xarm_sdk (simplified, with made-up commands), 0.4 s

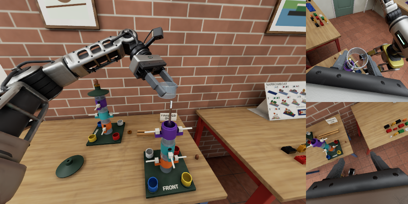R 342 -267 437, 54 20 -82, 35 -94 0, 79. L 411 111 404, -23 -75 -62, -96 29 0, 55. Base. Camera 125 36 499, 83 36 -43, 40 -92 0
right.set_servo_cartesian([341.6, -267.5, 436.9, -180.0, -34.8, 20.3])
right.set_gripper_position(607)
left.set_servo_cartesian([410.7, 111.4, 403.6, 179.9, -51.8, -106.7])
left.set_gripper_position(426)
base.move(0.0, 0.0, 0.0)

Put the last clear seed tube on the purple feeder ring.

right.set_servo_cartesian([341.5, -267.3, 437.0, -179.9, -34.8, 20.3])
left.set_servo_cartesian([426.3, 98.6, 322.4, 180.3, -51.9, -106.8])
left.set_gripper_position(397)
